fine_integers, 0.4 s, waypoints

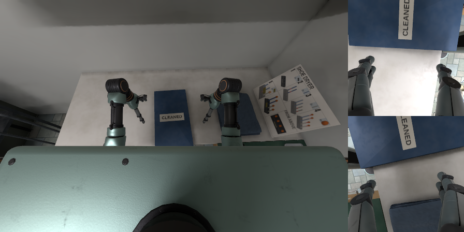R 439 -185 181, 0 25 -97, 100 -8 -2, 126, tips 0 -75 146, 12 74 146, -12 74 147. L 438 190 180, 0 -25 -97, -100 -8 2, 126, tips 0 75 146, 12 -74 147, -12 -74 146. Base. Head 0 66. Camera 114 2 819, 41 0 -91, 0 -100 0
43864,-18506,18150,-21640,-20013,-2465,12610,0,-7493,14563,1152,7369,14644,-1152,7374,14652,43828,19036,17999,21714,-19941,2518,12610,0,7540,14567,1152,-7405,14672,-1151,-7434,14639,0,0,0,3,11491

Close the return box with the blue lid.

43810,-18558,18164,-21634,-20006,-2502,12610,0,-7599,14518,1152,7292,14706,-1152,7388,14643,43773,18985,18029,21729,-19958,2500,12610,0,7597,14534,1152,-7330,14687,-1151,-7378,14645,1311,1611,836,2,11489
